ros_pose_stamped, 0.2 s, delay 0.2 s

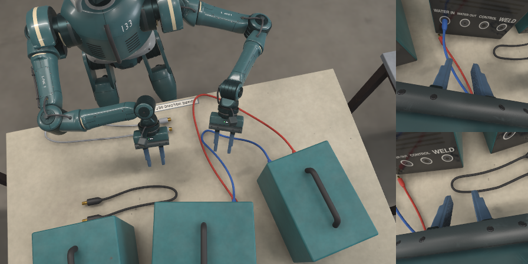R 533 52 171, 62 -6 -78, -9 -100 0, 36. L 543 284 173, 68 -28 -68, -39 -92 -1, 36. Base. Camera 898 131 1323, -35 7 -93, 23 97 -2
right_pose: {position: {x: 0.5334, y: 0.0524, z: 0.1708}, orientation: {x: 0.943, y: -0.044, z: 0.329, w: 0.015}}
right_gripper: {position: 0.0362}
left_pose: {position: {x: 0.5428, y: 0.2844, z: 0.1731}, orientation: {x: 0.898, y: -0.185, z: 0.393, w: 0.077}}
left_gripper: {position: 0.0361}
base: {forward: 0.0000, left: 0.0000, turn_left: 0.000}

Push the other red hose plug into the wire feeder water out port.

right_pose: {position: {x: 0.5333, y: 0.0524, z: 0.1709}, orientation: {x: 0.943, y: -0.044, z: 0.330, w: 0.015}}
left_pose: {position: {x: 0.5427, y: 0.2844, z: 0.1732}, orientation: {x: 0.897, y: -0.185, z: 0.393, w: 0.077}}
base: {forward: -0.0038, left: -0.0326, turn_left: -0.018}
